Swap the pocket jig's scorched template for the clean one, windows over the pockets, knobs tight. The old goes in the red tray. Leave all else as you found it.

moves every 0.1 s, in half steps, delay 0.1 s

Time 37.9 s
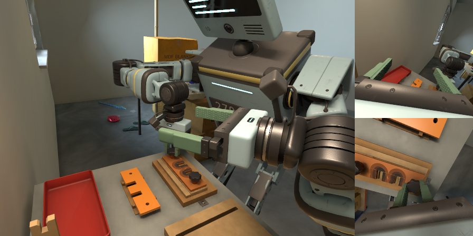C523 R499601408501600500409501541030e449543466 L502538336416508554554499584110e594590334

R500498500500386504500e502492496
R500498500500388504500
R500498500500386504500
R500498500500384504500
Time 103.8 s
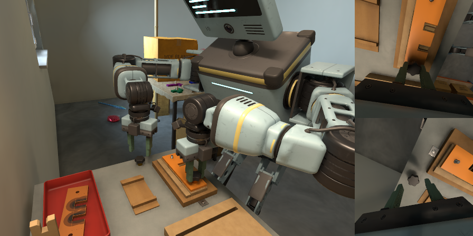C523 R471602411500600500593500464056e444540482 L517602376501600500591499540030e575549326

L498500500498614504500
L498500500500614502500
L498500500500614502500e506492496
L498500500500614502500
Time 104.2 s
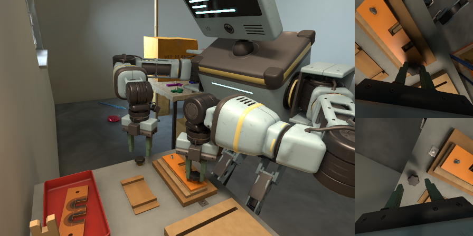C523 R471602411500600500593500464056e444539482 L517602376501600500591499459030e575548326

L498500500500612502500
L498500500500612502500
L498500500500614502500e500494500
L498500500500614502500
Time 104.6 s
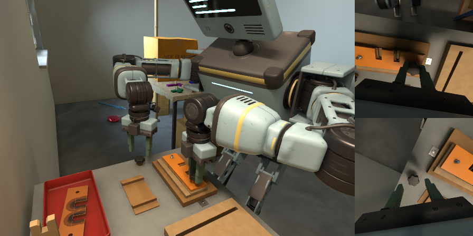C523 R471602410500600500593500464056e444539482 L517602376501600500531500405030e575547325

L498500500500604502500
L498500500500568502500
hold
L498500500500504502500
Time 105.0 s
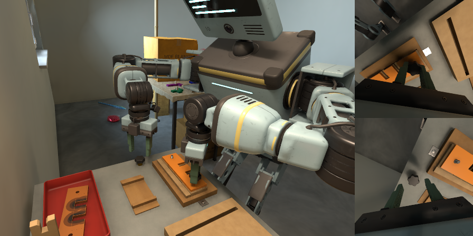C523 R471602410500600500593500464056e444540482 L517602376501600500471500404030e575547325

hold
L498500500500500502512
L498500500500498502500
L498500500500492502500
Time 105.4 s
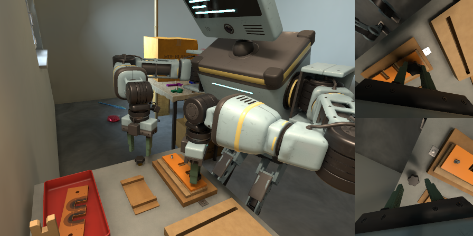C523 R471602411500600500593500464056e444540482 L517602376500600500471500404042e575547325

L500500500500472500500
L502500500500448500500
L502502500500422500500e500498500
L500502500502400500500
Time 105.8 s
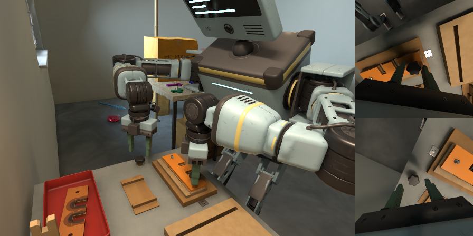C523 R471602411500600500593500464056e444540482 L517602376500600500498500400042e575547325

L500500500502390500500
L500500500502388500500
L500500500500388500500e500500500
L500500500500386500500
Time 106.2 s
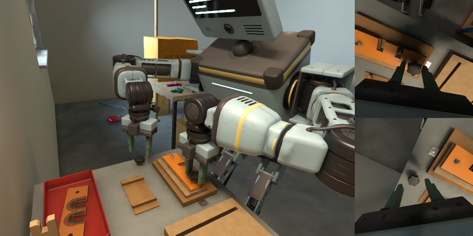C523 R471602411500600500593500464056e444540482 L517602377500600500571500429042e575548325

L500498500502386500500
L500500500502386500500
L500500500500386500500
L500500500500388500500e496500502
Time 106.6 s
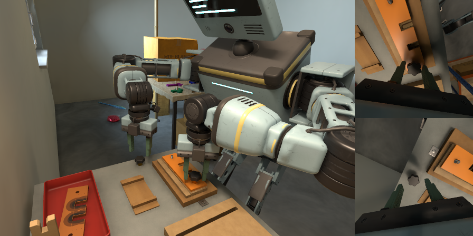C523 R471602410500600500593500464056e444539482 L517602376500600500599500515042e575549325

L500500500502386500500
L500500500502388500500
L500502500502386500500
L500500500500386500500e500502500
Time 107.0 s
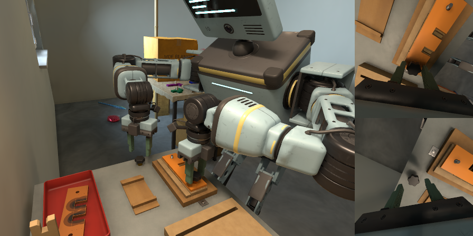C523 R471602410500600500593500464056e444540482 L517602377500600500564500577042e575550325

L500500500500386500500
L500500500500388500500
L500500500502388500500
L500500500502386500500e498502502
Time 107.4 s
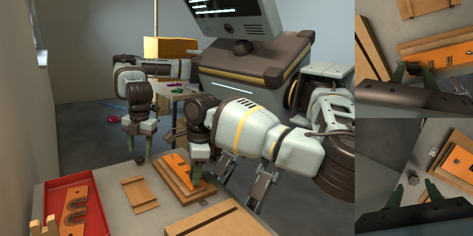C523 R471602411500600500593500464056e444539482 L517602376500600500486500599042e575551326

L500500500500386500500
L500500500500386500500
L500500500502386500500
L500500500502388500500
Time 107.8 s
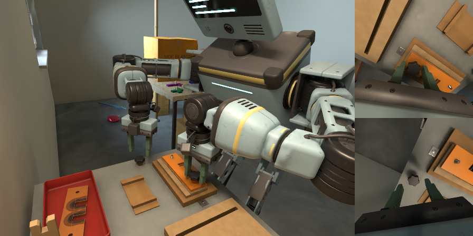C523 R471602411500600500593500464056e444540482 L517602377500600500417500556042e575552326

L500500500500386500500e500504500
L500500500500394500478
L500500500500432500500
L500500500502478500500
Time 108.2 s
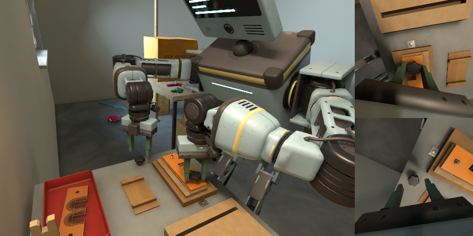C523 R471602411500600500593500464056e444540482 L517602376500600500402500481032e575553326

L498500500500522500500
L500500500500556500500
L500500500500584500500
L500500500500604500500e502490498
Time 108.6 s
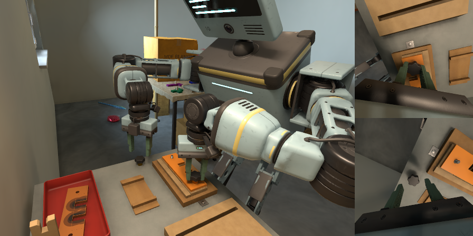C523 R471602411500600500593500464056e444540482 L517602376500600500401500513030e575554326

L500500500498612500500
L500500500498614500500
L500500500498612500500
L500500500498612500500e498490500
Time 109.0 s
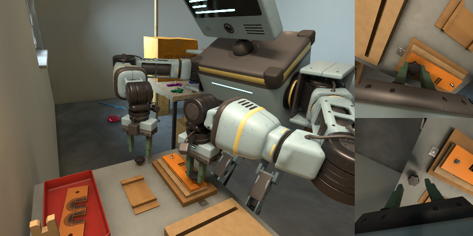C523 R471602411500600500593500464056e444539482 L517602376500600501443500582030e575552326

L500500500498612500500
L500500500498612502500
L500500500498614502500
L500500500498614502500e500490498
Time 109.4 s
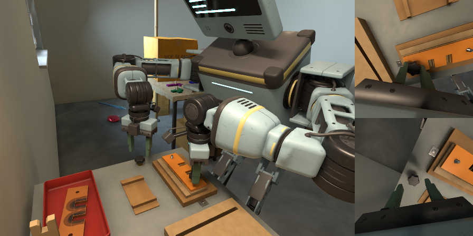C523 R471602411500600500593500464056e444539482 L517602376501600501511499599030e575551326

L500500500498614502500
L500500500498614502500
L500500500498614504500
L498500500498614504500e500490500
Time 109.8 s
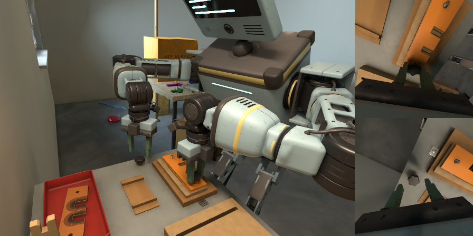C523 R471602410500600500593500464056e444540482 L517602377501600500587499549030e575549325

L498500500498614504500
L498500500498612504500
L498500500498612502500
L498500500500612502500
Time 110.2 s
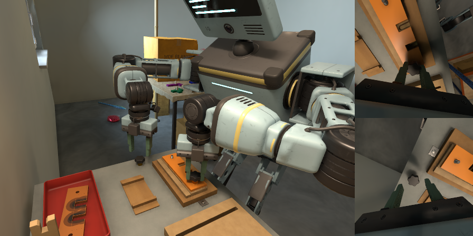C523 R471602410500600500593500464056e444540482 L517602377501600500595499469030e575548326

L498500500500614502500e504492498
L498500500500614502500
L498500500500616502500
L498500500500612502500
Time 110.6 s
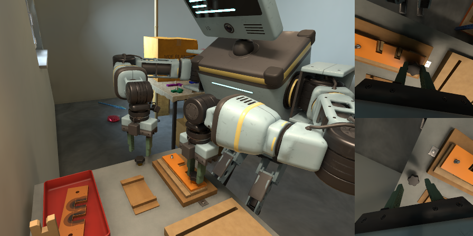C523 R471602411500600500593500464056e444539482 L517602376501600500550500413030e575547325

L498500500500612502500
L498500500500606502500e502492498
L498500500500568502500
hold
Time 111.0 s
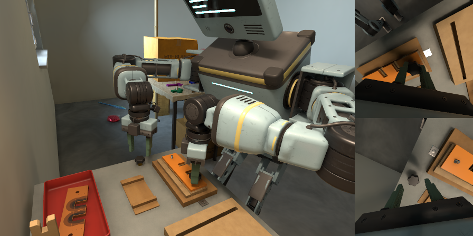C523 R471602411500600500593500464056e444540482 L517602376501600500472500404030e575546325

L498500500500504502500
hold
L498500500500500502512
L498500500500498502500
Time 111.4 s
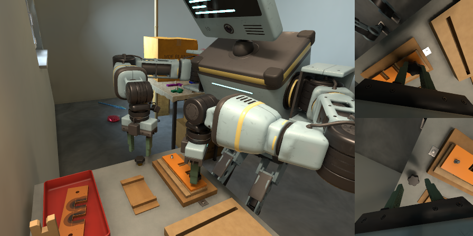C523 R471602410500600500593500464056e444540482 L517602376500600500470500405035e575546325

L500500500500492502500
L500500500500470500500
L500500500500446500500
L500500500500418500500
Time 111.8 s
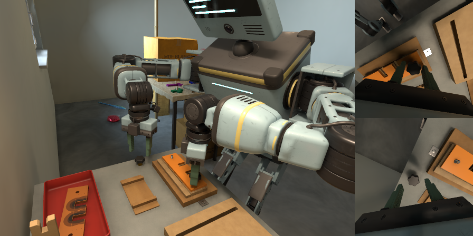C523 R471602411500600500593500464056e444540482 L517602376500600500485500401042e575546325

L500500500502398500500
L500500500502388500500
L500502500502388500500e498500502
L500502500500388500500
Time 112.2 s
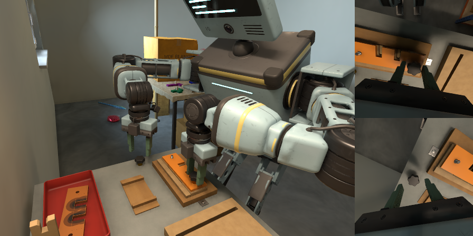C523 R471602410500600500593500464056e444540482 L517602376500600500564500423042e575548325

L500500500500386500500
L500500500502386500500
L500500500502386500500
L500500500502386500500e500500500
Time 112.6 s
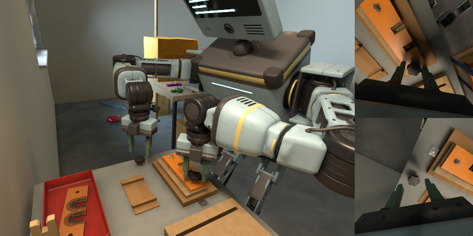C523 R471602411500600500593500464056e444540482 L517602376500600500599500486042e575548325

L500500500500388500500
L500500500500388500500
L500500500502386500500
L500500500502386500500
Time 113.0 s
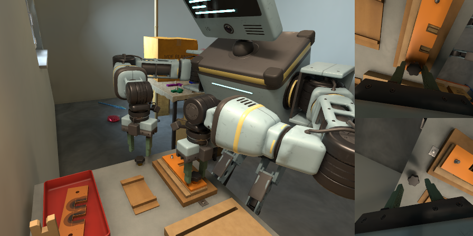C523 R471602411500600500593500464056e444540482 L517602377500600500578500563042e575549325

L500500500500386500500e500502500
L500500500500388500500
L500500500500388500500
L500500500502386500500
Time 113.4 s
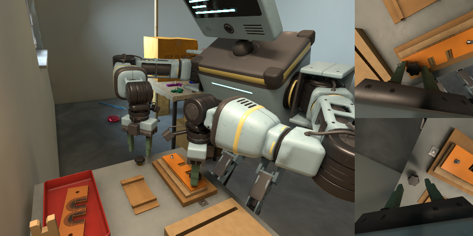C523 R471602411500600500593500464056e444540482 L517602376500600500495500600042e575551326

L500500500502386500500e502504500
L502500500502388500500
L500500500500388500500
L500500500500388500500
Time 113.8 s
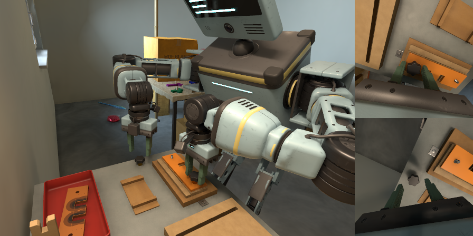C523 R471602411500600500593500464056e444539482 L517602376500600500422500563042e575552326

L500500500502388500500e500504500
L500500500502386500500
L500500500500394500500
L500500500500432500500
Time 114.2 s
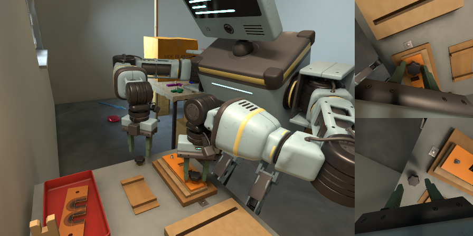C523 R471602410500600500593500464056e444540482 L517602376500600500401500487042e575554326

hold
L500500500500496500500
L500500500500500500478
hold
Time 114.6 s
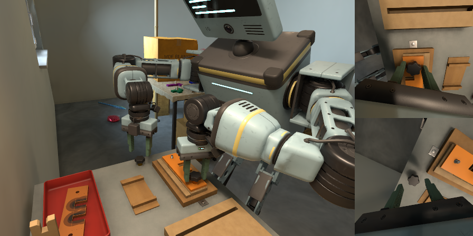C523 R471602410500600500593500464056e444540482 L517602376500600500403500476032e575554326

hold
hold
L500500500500504500500
L500500500500532500500
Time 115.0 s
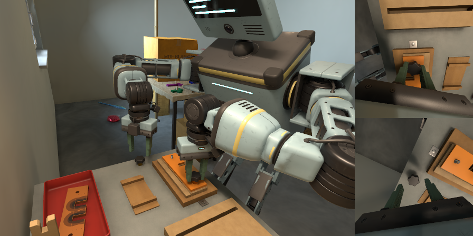C523 R471602411500600500593500464056e444540482 L517602376500600500403500477030e575554326

L500500500500564500500
L500500500500588500500
L500500500498604500500e498486500
L500500500498612500500
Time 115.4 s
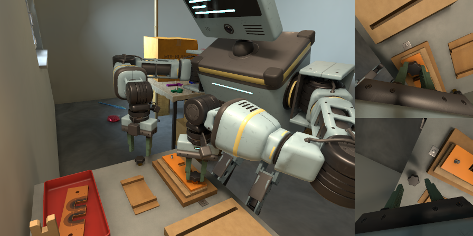C523 R471602411500600500593500464056e444540482 L517602377500600500403500526030e575554326

L500500500498612500500
L500500500498614500500
L500500500498614500500
L500500500496614502500
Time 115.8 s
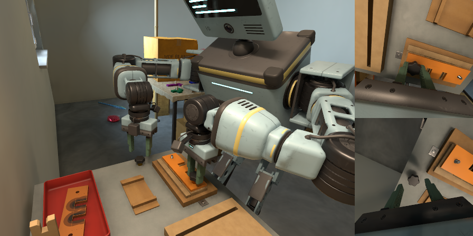C523 R471602411500600500593500464056e444539482 L517602377501600501454499589030e575552326

L498500500496614502500e496486500
L498500500498612502500
L498500500498614502500
L500500500498612502500
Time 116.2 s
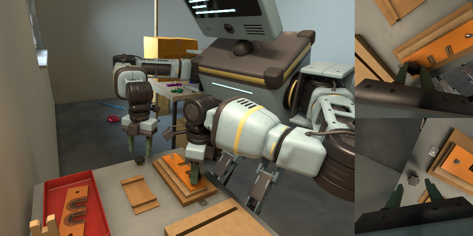C523 R471602410500600500593500464056e444540482 L517602376501600501544499590030e575550325

L498500500498614502500
L498500500498614502500e498490500
R500502500500500500497 L498500500498614504500
R498510500 L498500500498614504500
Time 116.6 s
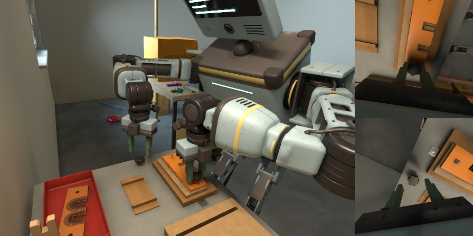C523 R471602410500600500593500464056e444540482 L517602376501600500593498537030e575549326

R498520500500500500493 L498500500498614504500
R500528500 L498500500498614504500e504492498
R500534498500502500497 L498500500498612504500
R498532498 L498500500500614504500
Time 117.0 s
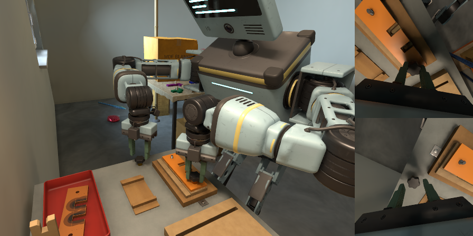C523 R471608410500600500593500463044e444542482 L517602376501600500585499447030e575548326

R498526500500500500476 L498500500500614504500
R500514500 L498500500500614504500
L498500500500612504500e504492498
L498500500500602502500
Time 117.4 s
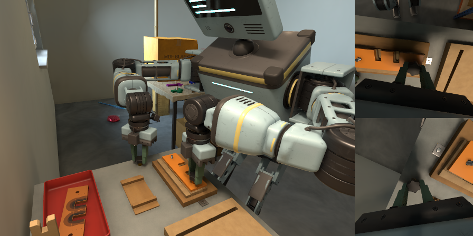C523 R471611410500600500593500463030e444544482 L517602376501600500528500404030e575547325

L498500500500586502500
L498500500500566502500
L500500500500548502500
L500500500500528500500
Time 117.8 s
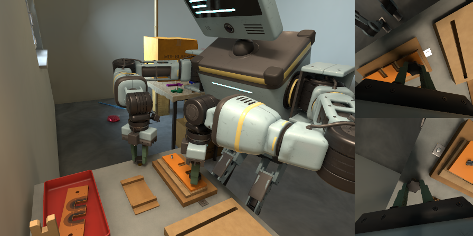C523 R471611410500600500593500463030e444544481 L517602376500600500474500404030e575546325

hold
L500500500500510500500
hold
R500502500 L500500500500508500520
R500490500
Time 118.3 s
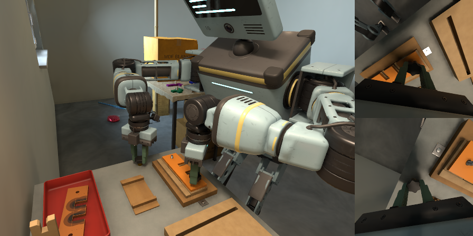C523 R471611410500600500593500463030e444544481 L517602376500600500471500404030e575547325

R500472500 L500498500
R500444500 L500486500
R504424502 L500472500500500500500
R528418499500490500500 L500454496500490504500
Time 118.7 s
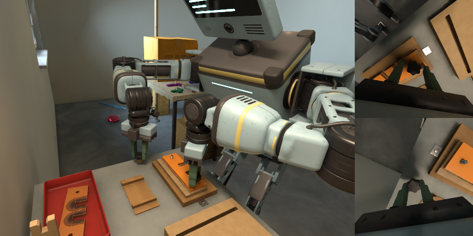C523 R471603410500600500593500463030e444539482 L517600376500600500468500405050e575545325

R558430496502478500500e507456476 L502444490502474508504
R590452492502466500500 L503452480507450514500
R608472492502458500500 L503468474509432518504e547484482
R600484492500462498500 L503478470513422520500
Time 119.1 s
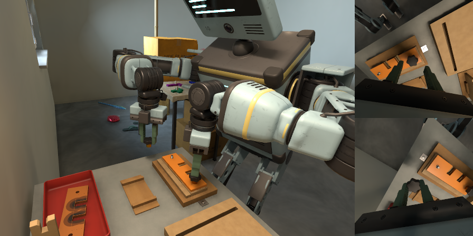C523 R485590409499600500598501481030e447532474 L517590374492600502494501400056e582541322

R578488493500470498500 L503480468517416519503
R546502496500482500500 L503480468521414519500
R522512497500490500500 L503480468525414521503
R508514500 L503480468529416521500
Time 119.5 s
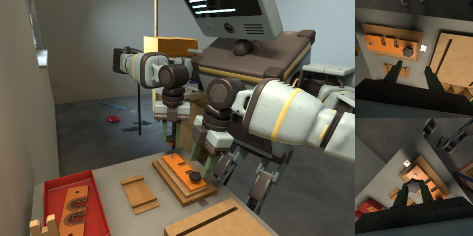C523 R499588408499600500600501500030e449532466 L518586367475597504552517416062e595542319

R502508500 L503480468533418519503e566506491
L503478468537420519500e564502495
R498502500 L503478468539420518503
L503478468543422516500
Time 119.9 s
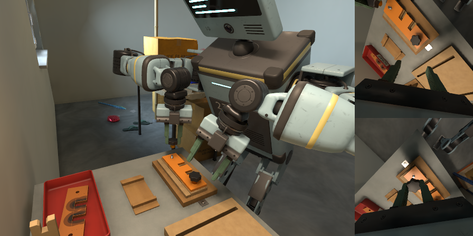C523 R500590408500600500600500501030e449533466 L518582361460592507583539460065e606543318

L505478468547424516503
L505478470551428516500
L505478468553428516503
L503478468557430516500
